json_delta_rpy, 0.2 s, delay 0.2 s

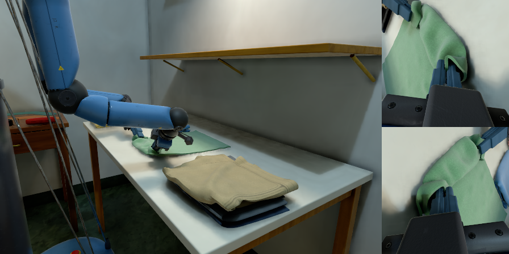R 399 -102 34, 0 77 -64, 40 59 71, 4. L 402 84 28, 3 -79 -62, -43 55 -72, 6. Base. Camera 16 -956 350, 52 82 -25, 84 -54 0

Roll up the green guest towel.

{"right": {"position": {"x": 0.6, "y": -0.8, "z": 4.2}, "grip": 0.01}, "left": {"position": {"x": -0.3, "y": 1.4, "z": 4.8}, "grip": 0.08}}
